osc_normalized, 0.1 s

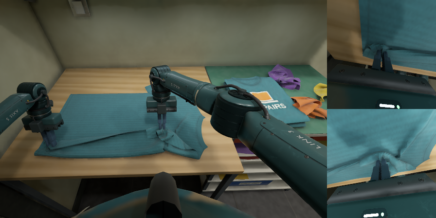R 514 5 848, -33 -2 -94, 3 -100 1, 4. L 445 431 827, -35 0 -94, 2 -100 -1, 6. Base. Head 0 46. Camera 110 0 1361, 70 0 -72, 0 -100 0

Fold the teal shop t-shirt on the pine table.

[-0.058, -0.002, 0.045, 0.004, 0.010, -0.006, 0.98, -0.035, 0.002, 0.034, 0.000, 0.024, -0.001, 0.87, 0.000, 0.000, 0.000, 0.000, 0.000]
